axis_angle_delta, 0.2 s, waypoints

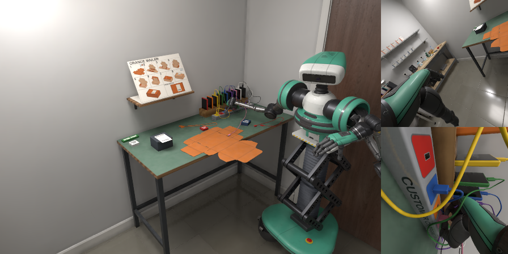R 19 -850 895, -76 -18 -62, 16 -98 10, 2, tips 15 36 105, 18 62 109, 7 45 63, -10 43 56, -22 42 51. L 369 346 1128, 24 -14 -96, -84 46 -27, 96, tips 15 12 123, 21 -106 124, 4 -106 125, -13 -107 122, -28 -104 102. Base. Camera 1346 1013 1763, -39 -82 -42, -89 45 -4

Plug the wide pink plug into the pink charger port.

right position: -0.1 -0.1 -1.6; rotation: 0.69 0.13 -0.71 1.4; gripper: 0.0; thumb: 0.6 2.4 -1.7; index: 0.6 -2.7 -2.0; middle: 0.0 -0.1 0.0; ring: 0.0 0.0 0.0; little: 0.0 0.0 0.0
left position: 0.1 -0.4 0.1; rotation: 0.99 0.15 -0.01 0.2
base: 0.0 0.0 0.0
